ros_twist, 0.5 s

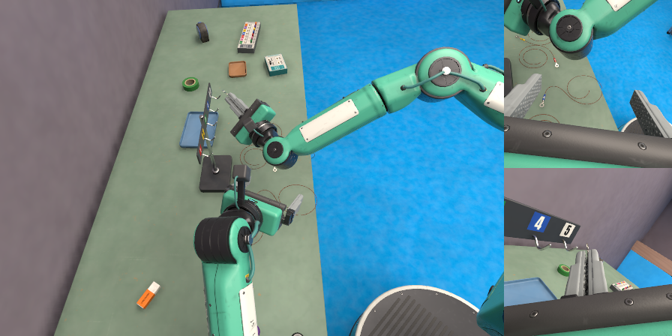R 840 113 226, 98 -12 15, -19 -74 65, 2. L 561 241 224, 29 -80 -53, -94 -35 1, 110. Camera 284 502 816, 47 -37 -80, -68 -73 -7

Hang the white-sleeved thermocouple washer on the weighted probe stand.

right_twist: {linear: {x: 0.002, y: 0.018, z: -0.008}, angular: {x: 0.00, y: 0.00, z: 0.00}}
right_gripper: {position: 0.000}
left_twist: {linear: {x: 0.000, y: 0.000, z: 0.000}, angular: {x: 0.00, y: 0.00, z: 0.00}}
left_gripper: {position: 0.110}
